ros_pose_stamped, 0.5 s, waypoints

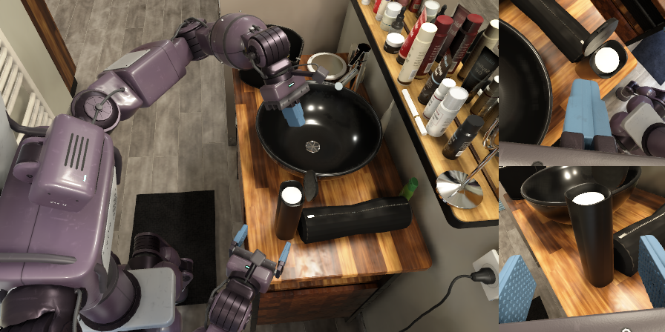R 507 -33 206, 49 86 -13, 87 -50 3, 94. L 597 190 360, 34 -49 -80, -76 -64 7, 0. Camera 433 -364 992, 6 57 -82, 100 -9 1
right_pose: {position: {x: 0.5070, y: -0.0332, z: 0.2058}, orientation: {x: -0.645, y: -0.385, z: -0.576, w: 0.323}}
right_gripper: {position: 0.0940}
left_pose: {position: {x: 0.5971, y: 0.1898, z: 0.3600}, orientation: {x: 0.864, y: -0.391, z: 0.272, w: 0.161}}
left_gripper: {position: 0.0000}

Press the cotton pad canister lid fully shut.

right_pose: {position: {x: 0.5360, y: 0.0132, z: 0.1470}, orientation: {x: -0.638, y: -0.324, z: -0.619, w: 0.324}}
left_pose: {position: {x: 0.6386, y: 0.1506, z: 0.3300}, orientation: {x: 0.863, y: -0.421, z: 0.249, w: 0.125}}
left_gripper: {position: 0.0011}
